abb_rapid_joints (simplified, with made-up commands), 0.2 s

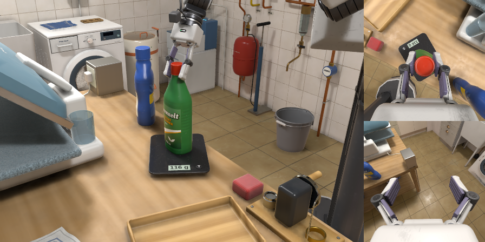R joints 162 16 125 132 -25 15, 606 -226 448, 80 38 -46, 44 -90 2, 96. L joints 147 31 120 -95 -54 -41, 476 498 261, 11 56 -82, 98 -19 0, 34. Torso joints 788. Camera 159 1383 589, 29 -85 -45, -95 -32 0
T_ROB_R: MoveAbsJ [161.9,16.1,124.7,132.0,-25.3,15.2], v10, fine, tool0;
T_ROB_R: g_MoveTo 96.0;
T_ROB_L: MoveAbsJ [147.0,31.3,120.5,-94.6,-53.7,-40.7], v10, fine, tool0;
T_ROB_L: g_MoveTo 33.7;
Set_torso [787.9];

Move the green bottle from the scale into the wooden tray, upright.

T_ROB_R: MoveAbsJ [162.0,16.1,124.8,132.0,-25.3,15.1], v10, fine, tool0;
T_ROB_L: MoveAbsJ [148.3,31.9,120.2,-93.4,-54.7,-42.3], v40, fine, tool0;
T_ROB_L: g_MoveTo 27.8;
